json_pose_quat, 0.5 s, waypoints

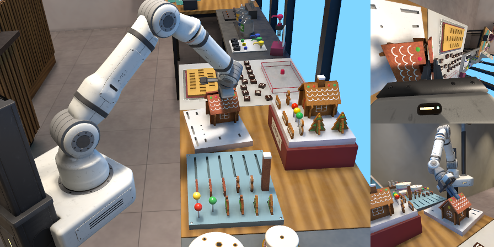R 724 -32 120, 46 53 -71, 47 54 70, 6. Base. Camera -428 -853 874, 63 56 -54, 64 -77 -6
{"arm": {"position": [0.724, -0.032, 0.120], "rotation": [0.135, 0.325, 0.866, 0.356], "gripper": 0.006}, "base": [0.000, 0.000, 0.000]}

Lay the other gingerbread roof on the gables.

{"arm": {"position": [0.724, -0.032, 0.111], "gripper": 0.021}}
